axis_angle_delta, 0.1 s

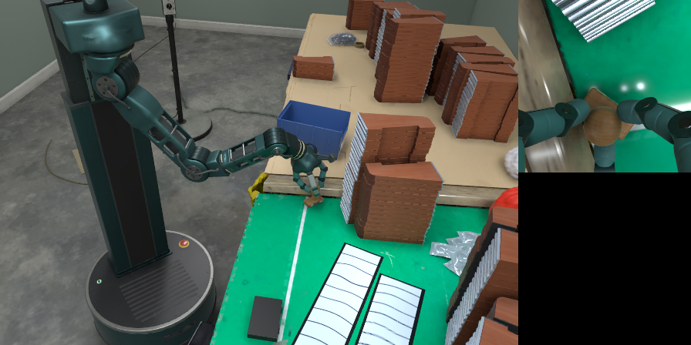R 441 459 823, 24 26 -94, 6 -97 -25, 27, tips 0 -23 152, 18 10 153, -19 11 153. Camera 1211 -290 1705, -65 45 -61, 56 83 2

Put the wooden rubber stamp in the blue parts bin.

position: 0.0 0.0 0.4; gripper: 1.1; thumb: 0.0 0.8 -0.3; index: -0.9 -0.5 -0.5; middle: 0.9 -0.5 -0.5
